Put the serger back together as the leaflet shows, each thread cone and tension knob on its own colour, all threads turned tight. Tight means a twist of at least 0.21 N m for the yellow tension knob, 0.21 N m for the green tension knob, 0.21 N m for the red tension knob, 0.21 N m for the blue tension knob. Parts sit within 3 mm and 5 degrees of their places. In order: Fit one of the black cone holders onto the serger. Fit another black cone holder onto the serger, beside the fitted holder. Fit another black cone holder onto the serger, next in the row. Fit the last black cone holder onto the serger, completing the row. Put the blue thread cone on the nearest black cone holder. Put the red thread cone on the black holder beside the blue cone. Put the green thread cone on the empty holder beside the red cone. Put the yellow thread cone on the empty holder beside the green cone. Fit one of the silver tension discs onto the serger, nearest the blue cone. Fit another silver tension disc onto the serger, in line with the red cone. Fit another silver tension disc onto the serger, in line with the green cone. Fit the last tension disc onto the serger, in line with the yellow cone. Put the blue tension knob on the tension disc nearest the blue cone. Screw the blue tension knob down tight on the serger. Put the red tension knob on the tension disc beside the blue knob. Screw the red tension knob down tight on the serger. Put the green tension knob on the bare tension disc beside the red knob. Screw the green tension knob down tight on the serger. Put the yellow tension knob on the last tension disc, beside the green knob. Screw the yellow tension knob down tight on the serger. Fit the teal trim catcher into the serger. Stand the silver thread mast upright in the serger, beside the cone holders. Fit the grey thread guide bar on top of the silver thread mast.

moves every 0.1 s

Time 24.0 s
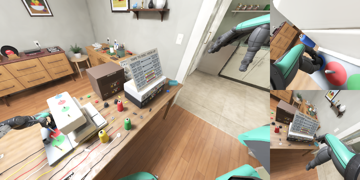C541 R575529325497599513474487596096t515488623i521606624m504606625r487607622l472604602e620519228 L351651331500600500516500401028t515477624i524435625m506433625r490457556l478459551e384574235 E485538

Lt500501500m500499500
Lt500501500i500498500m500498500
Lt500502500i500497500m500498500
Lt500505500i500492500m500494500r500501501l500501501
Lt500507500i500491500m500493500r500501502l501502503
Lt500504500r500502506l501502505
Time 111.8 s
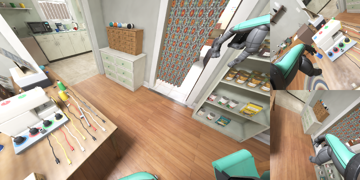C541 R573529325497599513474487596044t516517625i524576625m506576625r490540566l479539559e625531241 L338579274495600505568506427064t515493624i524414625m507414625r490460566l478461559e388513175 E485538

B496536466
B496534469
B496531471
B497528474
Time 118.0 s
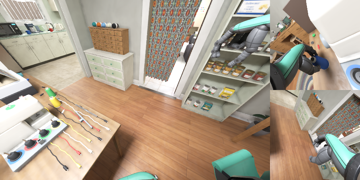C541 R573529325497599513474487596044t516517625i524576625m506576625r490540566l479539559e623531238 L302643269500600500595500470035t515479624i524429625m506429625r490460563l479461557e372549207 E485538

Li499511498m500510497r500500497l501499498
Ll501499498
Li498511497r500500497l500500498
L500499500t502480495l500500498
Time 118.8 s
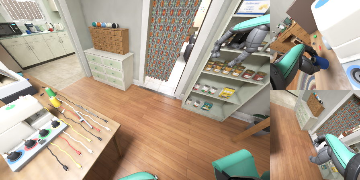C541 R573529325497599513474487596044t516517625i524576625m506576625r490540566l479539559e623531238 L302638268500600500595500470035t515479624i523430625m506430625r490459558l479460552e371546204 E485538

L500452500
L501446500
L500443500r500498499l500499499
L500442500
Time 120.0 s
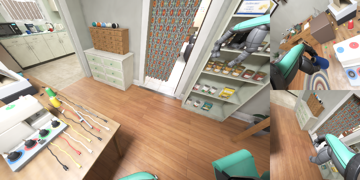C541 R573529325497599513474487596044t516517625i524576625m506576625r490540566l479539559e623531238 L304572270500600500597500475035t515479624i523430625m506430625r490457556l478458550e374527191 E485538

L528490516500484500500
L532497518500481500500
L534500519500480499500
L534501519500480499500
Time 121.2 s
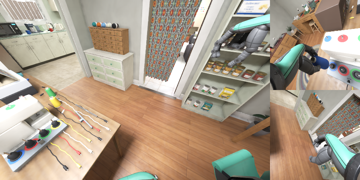C541 R573529325497599513474487596044t516517625i524576625m506576625r490540566l479539559e623531238 L331595284500600501596500527035t515479624i523430625m506430625r490457556l478458550e371542207 E485538

L501538500
L501525500
L500512500
L500503500
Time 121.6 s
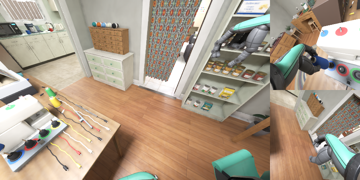C541 R573529325497599513474487596044t516517625i524576625m506576625r490540566l479539559e623531238 L331607284500600501596500527035t515479624i523430625m506430625r490457556l478458550e371545208 E485538

hold
hold
L500503501499500501500
L499507502
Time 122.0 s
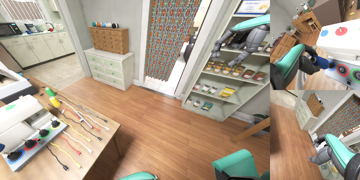C541 R573529325497599513474487596044t516517625i524576625m506576625r490540566l479539559e623531238 L331607284499600501596500527035t515479624i523430625m506430625r490457556l478458550e371545208 E485538

L499512502499500501500
L499514502
L500514501
L500511500
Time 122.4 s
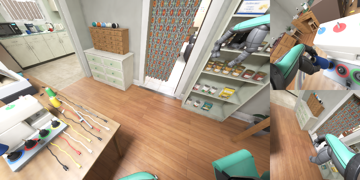C541 R573529325497599513474487596044t516517625i524576625m506576625r490540566l479539559e623531238 L331614285499600500596501527035t515479624i523430625m506430625r490457556l478458550e371548210 E485538

L500506500
hold
hold
L500500499
L500502499
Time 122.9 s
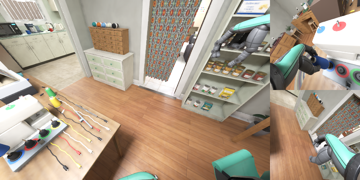C541 R573529325497599513474487596044t516517625i524576625m506576625r490540566l479539559e623531238 L330615285498600500596502527035t515479624i523430625m506430625r490457556l478458550e371548210 E485538

L501503500
L501505500
L500508500
L500512500
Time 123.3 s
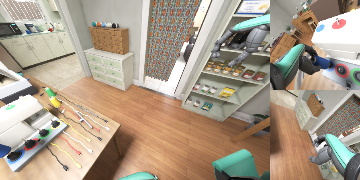C541 R573529325497599513474487596044t516517625i524576625m506576625r490540566l479539559e623531238 L331617285498600500596502527035t515479624i523430625m506430625r490457556l478458550e371549210 E485538

L500517500
L500522500
L501524500
L501524500
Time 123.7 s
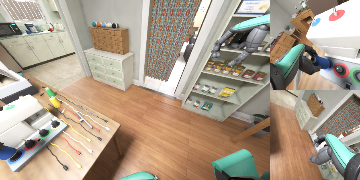C541 R573529325497599513474487596044t516517625i524576625m506576625r490540566l479539559e623531238 L331626285499600500596501527035t515479624i523430625m506430625r490457556l478458550e372553212 E485538

L500521500
L500517500e501505506
L500510500
L500505500500499500500
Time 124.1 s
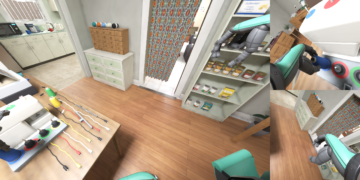C541 R573529325497599513474487596044t516517625i524576625m506576625r490540566l479539559e623531238 L331633285499600500596501527035t515479624i523430625m506430625r490457556l478458550e373556214 E485538

hold
hold
hold
L500500500t501485497i499508499m499507498
Lt500495499i500503499m500502499
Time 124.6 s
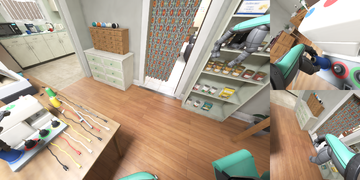C541 R573529325497599513474487596044t516517625i524576625m506576625r490540566l479539559e623531238 L331634285499600500596501528035t515479624i524430625m506430625r490457556l478458550e373556214 E485538

Lt500501500i500499500m500499500
Lt500501500i500499500
Lt500502500i500498500m500498500
Lt500502500i500498500m500498500
Lt500505500i500494500m500493500r500501501l500501501
Lt500506500i500492500m500492500r500501502l501503503
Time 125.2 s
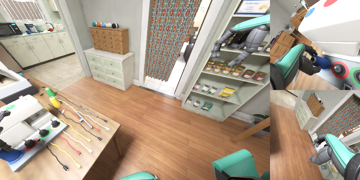C541 R573529325497599513474487596044t516517625i524576625m506576625r490540566l479539559e623531238 L331634285499600500596501528041t515483624i524427625m506427625r490457556l478458550e373556214 E485538

Lr500502506l500501504
Lr500501504l501502504
Lm500499500r500501506l501501505
Lr500501505
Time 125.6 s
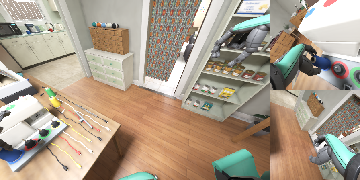C541 R573529325497599513474487596044t516517625i524576625m506576625r490540566l479539559e623531238 L331634285499600500596501528054t515488624i524419625m506419625r490459561l478461555e373556214 E485538

L500498500l500499503
L500493500l500500502
L500486500r500500501
L500478500
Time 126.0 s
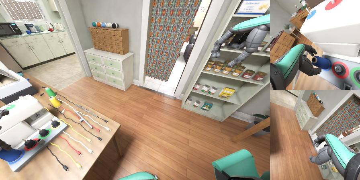C541 R573529325497599513474487596044t516517625i524576625m506576625r490540566l479539559e623531238 L331632285499600500596501528054t515488624i524419625m506419625r490460565l479461559e372555213 E485538

L500473500
L500476500
L500483500
L500491500
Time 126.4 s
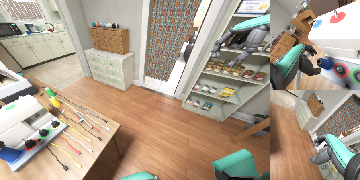C541 R573529325497599513474487596044t516517625i524576625m506576625r490540566l479539559e623531238 L331622285499600500596502528054t515488624i524419625m506419625r490460566l479461559e372551212 E485538

L500496500
hold
hold
L500493500t500502500i500497500m500497500
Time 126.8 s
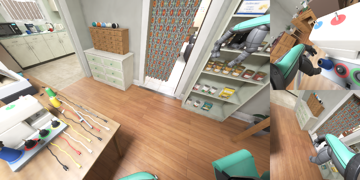C541 R573529325497599513474487596044t516517625i524576625m506576625r490540566l479539559e623531238 L331621285499600500596501528054t515488624i524419625m506419625r490460566l479461559e372551211 E485538

L500483500500501500500t500505500i500494500m500494500
L502471501i500495500m500495500
L504462503500502500500
L507457506500503500500
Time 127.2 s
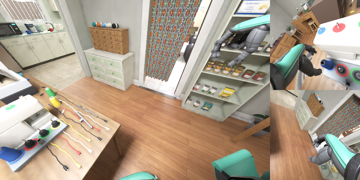C541 R573529325497599513474487596044t516517625i524576625m506576625r490540566l479539559e623531238 L332610286498600500596502526064t515493624i524414625m506414625r490460566l479461559e371547210 E485538

L511456510500505499500
L518464516499508499500
L523472522499510500500
L528477527500512500500
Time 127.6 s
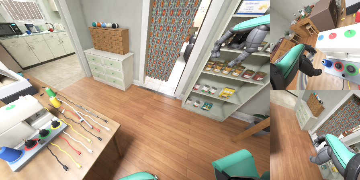C541 R573529325497599513474487596044t516517625i524576625m506576625r490540566l479539559e623531238 L339595292499600499599501516064t515493624i524414625m506414625r490460566l479461559e371546211 E485538

L530478528501513500500
L529477526500512499500
L526476523500511499500
L519479518500509500500
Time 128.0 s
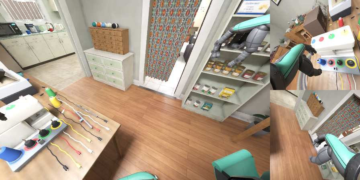C541 R573529325497599513474487596044t516517625i524576625m506576625r490540566l479539559e623531238 L350585303499600500600501499064t515493624i524414625m506414625r490460566l479461559e371549218 E485538

L513485512500506500500
L507493506
L502498502e499496500
Le499496499
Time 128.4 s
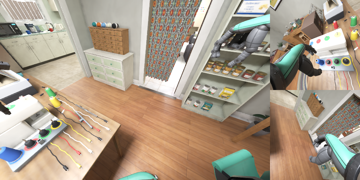C541 R573529325497599513474487596044t516517625i524576625m506576625r490540566l479539559e623531238 L354581306499600500600501493064t515493624i524414625m506414625r490460566l479461559e371549221 E485538

hold
hold
B501497502
B502492506
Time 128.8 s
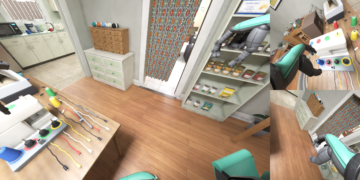C541 R573529325497599513474487596044t516517625i524576625m506576625r490540566l479539559e623531239 L354581306499600500600501493064t515493624i524414625m506414625r490460566l479461559e372548221 E485538

B504486511
B506480515
B507474520
B509469524
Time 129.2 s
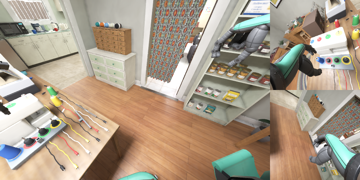C541 R573529325497599513474487596044t516517625i524576625m506576625r490540566l479539559e625531240 L354581306499600500600501493064t515493624i524414625m506414625r490460566l479461559e373548221 E485538

B511463528
B513458532
B514454537
B516450540
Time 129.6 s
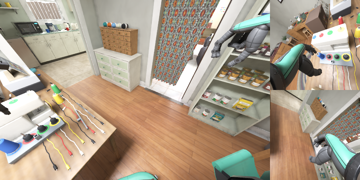C541 R573529325497599513474487596044t516517625i524576625m506576625r490540566l479539559e626531242 L354581306499600500600501493064t515493624i524414625m506414625r490460566l479461559e374548221 E485538

B517445543
B518441545
B519438548
B520435550
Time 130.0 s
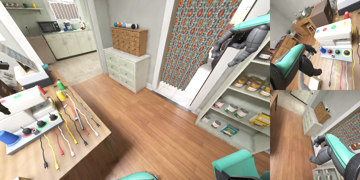C541 R573529325497599513474487596044t516517625i524576625m506576625r490540566l479539559e623531239 L354581306499600500600501493064t515493624i524414625m506414625r490460566l479461559e372548221 E485538

B521433552
B522431554
B523430555
B523429556
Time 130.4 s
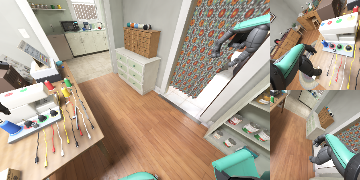C541 R573529325497599513474487596044t516517625i524576625m506576625r490540566l479539559e626531243 L354581306499600500600501493064t515493624i524414625m506414625r490460566l479461559e375548221 E485538

B523429556
B523429556
B523429555
B522430554
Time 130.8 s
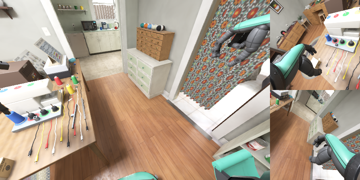C541 R573529325496599513474487596044t516517625i524576625m506576625r490540566l479539559e623531238 L354581306499600500600501493064t515493624i524414625m506414625r490460566l479461559e371548221 E485538

B522432553
B521434552
B520436550
B519439547
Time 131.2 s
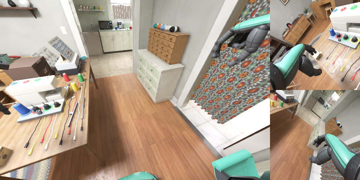C541 R573529325496599513474487596044t516517625i524576625m506576625r490540566l479539559e623531238 L354581306499600500600501493064t515493624i524414625m506414625r490460566l479461559e371548221 E485538

B518443544
B517447541
B515451538
B513455535
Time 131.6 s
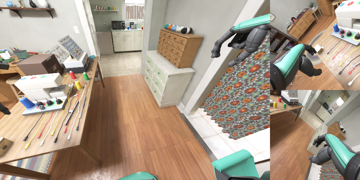C541 R573529325496599513474487596044t516517625i524576625m506576625r490540566l479539559e623531238 L354581306499600500600501493064t515493624i524414625m506414625r490460566l479461559e371548221 E485538

B512460531
B510465527
B508471522
B507477518
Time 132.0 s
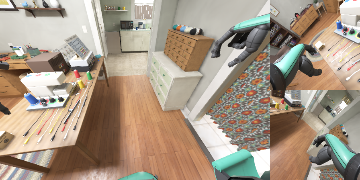C541 R573529325496599513474487596044t516517625i524576625m506576625r490540566l479539559e623531238 L354581306499600500600501493064t515493624i524414625m506414625r490460566l479461559e371548221 E485538

B506482514
B503488509
B501494504
B501498501
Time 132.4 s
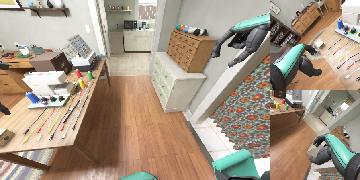C541 R573529325496599513474487596044t516517625i524576625m506576625r490540566l479539559e623531238 L354581306499600500600501493064t515493624i524414625m506414625r490460566l479461559e371548221 E485538

B503499501
B505499501
B507498502
B509497502
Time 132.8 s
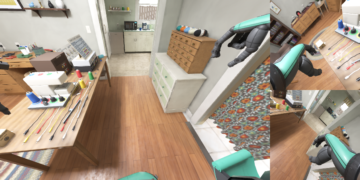C541 R573529325497599513474487596044t516517625i524576625m506576625r490540566l479539559e623531238 L354581306499600500600501493064t515493624i524414625m506414625r490460566l479461559e372548221 E485538

B512497503
B515496504
B517495504
B519494504
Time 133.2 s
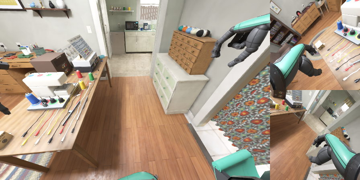C541 R573529325497599513474487596044t516517625i524576625m506576625r490540566l479539559e623531238 L354581306499600500600501493064t515493624i524414625m506414625r490460566l479461559e372548221 E485538

B521494505
B523493506
B525492507
B528491507
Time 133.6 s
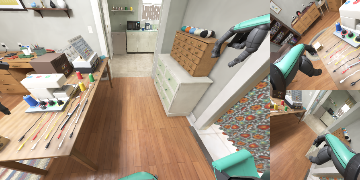C541 R573529325497599513474487596044t516517625i524576625m506576625r490540566l479539559e623531240 L354581306499600500600501493064t515493624i524414625m506414625r490460566l479461559e371548222 E485538

B530491507
B531491508
B533490509
B535489509
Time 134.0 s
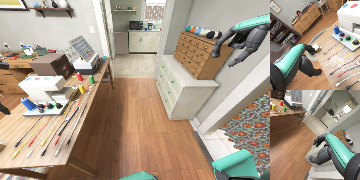C541 R573529325497599513474487596044t516517625i524576625m506576625r490540566l479539559e623531238 L354581306499600500600501493064t515493624i524414625m506414625r490460566l479461559e371548221 E485538

B537489509
B539489510
B540488510
B541487510
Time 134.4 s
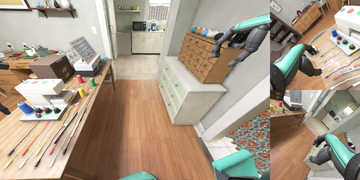C541 R573529325496599513474487596044t516517625i524576625m506576625r490540566l479539559e623531241 L354581306499600500600501493064t515493624i524414625m506414625r490460566l479461559e371548223 E485538

B543487510
B544487511
B545487512
B546486512
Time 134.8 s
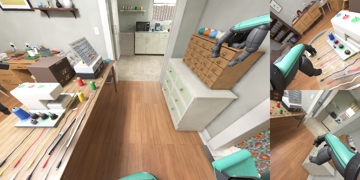C541 R573529325496599513474487596044t516517625i524576625m506576625r490540566l479539559e623531241 L354581306499600500600501493064t515493624i524414625m506414625r490460566l479461559e371548223 E485538

B547486512
B548486512
B549485512
B549485512
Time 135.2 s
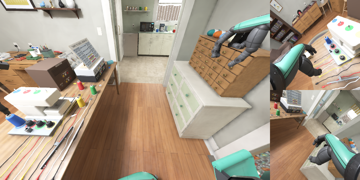C541 R573529325497599513474487596044t516517625i524576625m506576625r490540566l479539559e623531238 L354581306499600500600501493064t515493624i524414625m506414625r490460566l479461559e371548221 E485538

B549485512
B550485512
B551485513
B551485513
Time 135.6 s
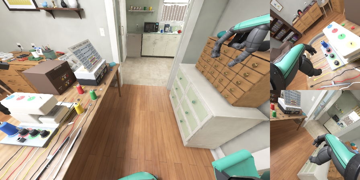C541 R573529325496599513474487596044t516517625i524576625m506576625r490540566l479539559e623531238 L354581306499600500600501493064t515493624i524414625m506414625r490460566l479461559e371548221 E485538

B550485513
B550485513
B550485513
B550485512
